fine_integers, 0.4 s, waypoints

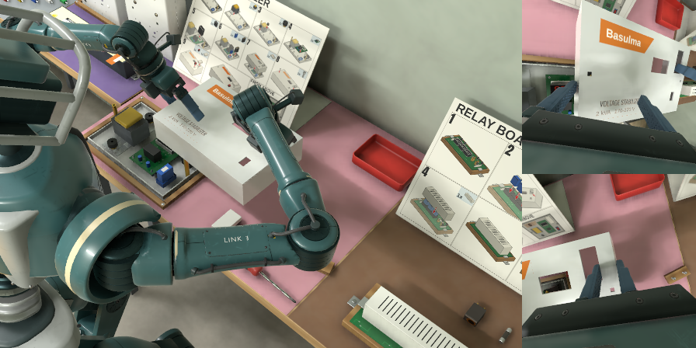R 512 -165 170, 41 0 -91, -4 -100 -2, 27. L 454 69 180, 26 -41 -87, -16 -91 38, 110. Base. Camera -229 -790 1214, 48 44 -76, 67 -74 0
51200,-16546,16966,-30593,686,-6506,2743,45385,6933,17961,26955,-1472,4069,11000,0,0,0

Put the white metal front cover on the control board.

49364,-10094,16966,-30400,1121,-6559,0,43487,11973,17961,26653,-2036,4075,11000,-2,18,0
